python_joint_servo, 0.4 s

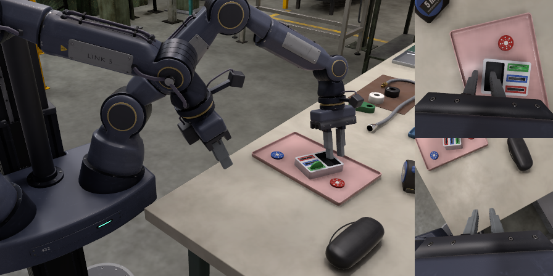R joints -65 46 -20 75 14 55 147, 388 241 187, 10 39 -91, 97 -25 0, 22. L joints 50 30 -15 73 21 58 91, 374 640 39, 33 -10 -94, -27 -96 1, 24. Torso joints 440. Camera 926 -205 638, -69 52 -50, 61 80 0
right.servo_j([-1.135, 0.802, -0.349, 1.314, 0.250, 0.961, 2.574])
right.gripper.move(0.022)
left.servo_j([0.868, 0.518, -0.267, 1.270, 0.368, 1.020, 1.593])
left.gripper.move(0.024)
torso.move(0.440)

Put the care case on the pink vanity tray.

left.servo_j([0.823, 0.374, -0.294, 1.310, 0.320, 1.115, 1.642])
